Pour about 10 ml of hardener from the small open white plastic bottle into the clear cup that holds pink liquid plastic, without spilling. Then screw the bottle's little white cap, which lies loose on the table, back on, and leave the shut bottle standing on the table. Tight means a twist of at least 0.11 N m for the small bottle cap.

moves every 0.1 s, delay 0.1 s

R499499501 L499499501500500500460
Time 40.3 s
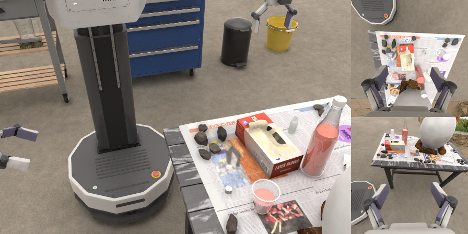C540 R418631379588546510519484403096e365546426 L571605477500600500597500526096e572524552

L503505503500498501460
L511515504500495502463
L519526506501485507500
L525533506502473513500
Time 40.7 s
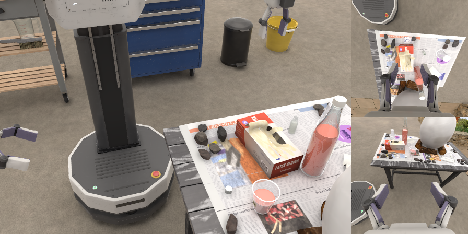C540 R418631379588546510519484403096e365546426 L573608477498600500595502530055e574527552

L527536507502463518500
L527536507502459520500
L525535507503458521500
L524534506503457521500
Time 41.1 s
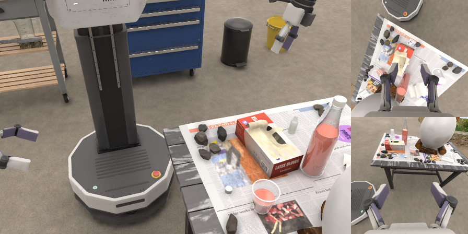C540 R418631379588546510519484403096e365546426 L584623479474596496568521570055e581545555

L524534505503457520500
L525534505503457520500
L525534506503458520500
L524534505503458520500
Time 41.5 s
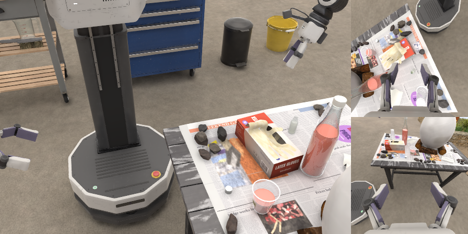C540 R418631379588546510519484403096e365546426 L594636480454586479511529595055e585559557

L523535504503458520500
L523536503503457520500
L522537501502458519500
L520538501502458519500
